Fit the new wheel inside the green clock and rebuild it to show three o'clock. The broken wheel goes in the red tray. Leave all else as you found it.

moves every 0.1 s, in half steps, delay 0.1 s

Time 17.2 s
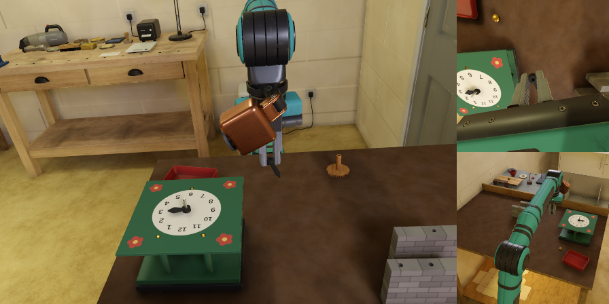C530 R517596400500600500599500512014

R547620518500486500500
R523630512500490500500
R510632508500494500500
R501626504
R499616502
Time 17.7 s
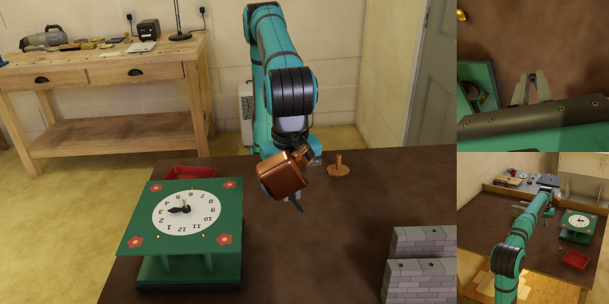C530 R523623403500600500598500519014

R499590502
R499562504
R499532504
R499512502500500500513
hold
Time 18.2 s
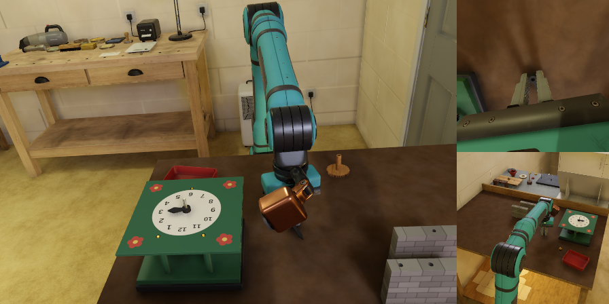C530 R523636403500600500598500519023

hold
hold
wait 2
R497466501498490499500
R496432501498480499500
R490394499498464499500
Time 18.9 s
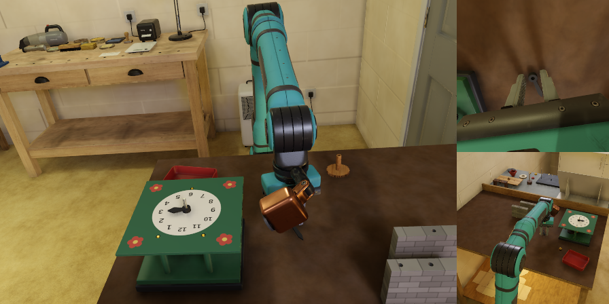C530 R523632402500600500597500523027

R480374496500448500500
R465366490500436500500
R446370484500428500500
R425382477500424500500
R405398470500422500500
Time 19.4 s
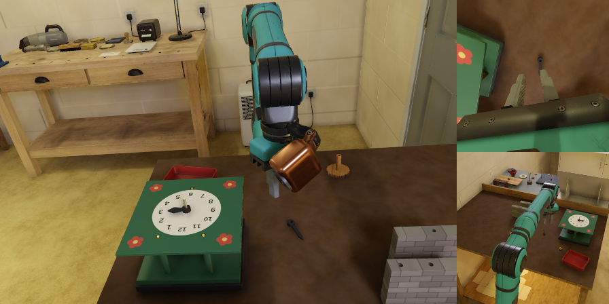C530 R515607400500600500578500562027

R387422464500422500500
R376442461502426501500
R368462460502432501500
R365478457502436501500
R367490457500440500500
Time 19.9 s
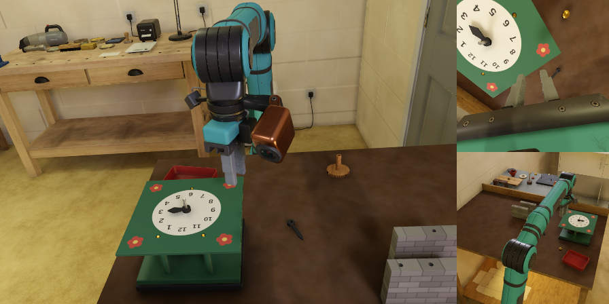C530 R491595392500600500537500593027

R374500460500444500500
R405518470500454500500
R439532482500464500500
R473528493499478502500
hold
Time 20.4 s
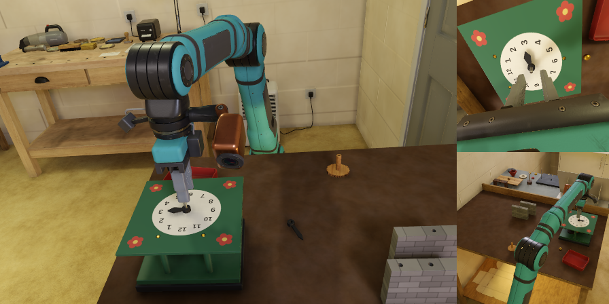C530 R472599386501600500505500600027

hold
hold
hold
R499516502
R499532502
R499540502
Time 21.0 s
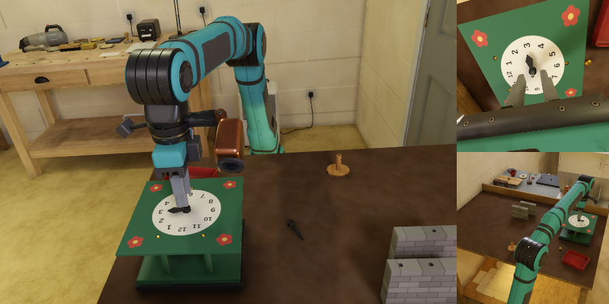C530 R472600385500600500504500600027

R501534503
R501520503
R501508503
hold
R501498503500500500472
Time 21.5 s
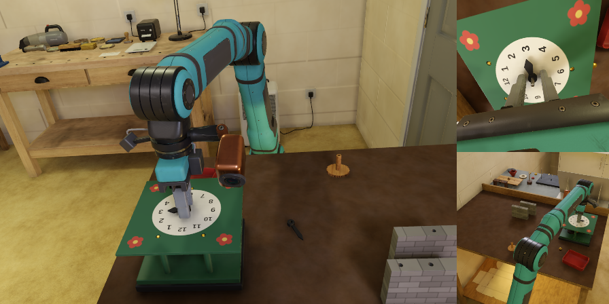C530 R472606385500600500504500600027

hold
hold
hold
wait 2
R501470503
R501442503
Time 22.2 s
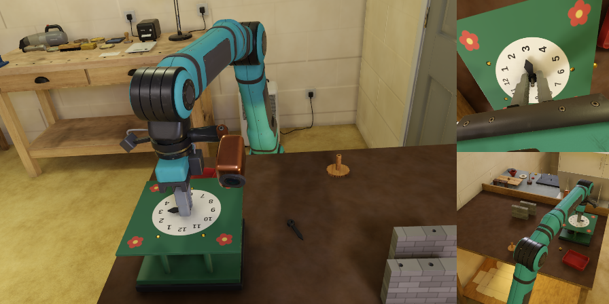C530 R472606385500600500504500600014

R503414503500502500500
R506408506500504500500
R525420519500506500500
R548442533500510500500
R577464553500512500500
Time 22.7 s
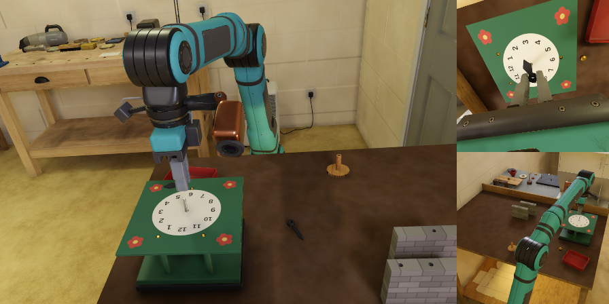C530 R475590388500600500507500600014

R598482567500514500500
R610494575500516500500
R615502579500516500500
R613514578501518498500
R608530574499518497500
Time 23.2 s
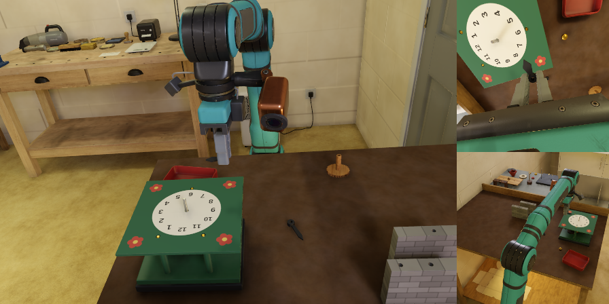C530 R496589402499600500518500598014

R598558567499520497500
R583582555498520499500
R560606541500520500500
R539620528500520500500
R520630515
